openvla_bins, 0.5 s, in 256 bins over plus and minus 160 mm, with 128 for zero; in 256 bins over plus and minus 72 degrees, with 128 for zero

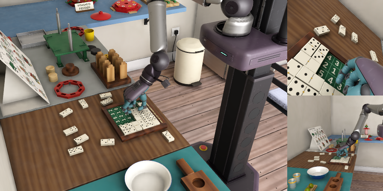R -38 69 1346, -3 81 58, -89 25 -39, 16, tips 17 25 107, 17 69 108, 6 44 69, -10 41 61, -22 40 56. Base. Camera 869, 3 -81 -58

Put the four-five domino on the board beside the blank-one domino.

65 91 159 128 115 119 101 126 120 134 126 135 134 128 128 131 128 128 131 129 128 129 128 128 128
